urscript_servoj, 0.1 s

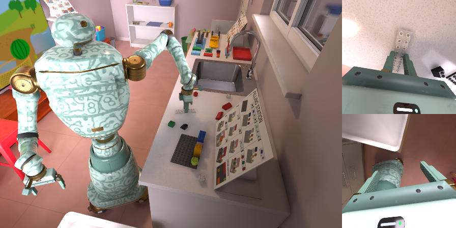R joints 10 21 -15 117 142 149 143, 362 -241 335, 0 0 -100, 0 -100 0, 110. L joints 79 141 -107 134 100 -70 94, 87 518 451, 1 0 -100, 99 -14 1, 25. Torso joints 346. Base. Camera 965 169 1196, -74 21 -64, 27 96 1
servoj([0.1745, 0.3639, -0.2664, 2.0456, 2.4726, 2.6084, 2.4996]) # right
rq_move(0) # right
servoj([1.3733, 2.4633, -1.8630, 2.3337, 1.7453, -1.2292, 1.6441]) # left
rq_move(197) # left
set_torso([0.346])
set_base([0.000, 0.000, 0.0000])

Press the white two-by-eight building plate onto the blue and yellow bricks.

servoj([1.3733, 2.4619, -1.8637, 2.3330, 1.7445, -1.2287, 1.6448]) # left
rq_move(255) # left
set_base([0.000, 0.000, -0.0001])
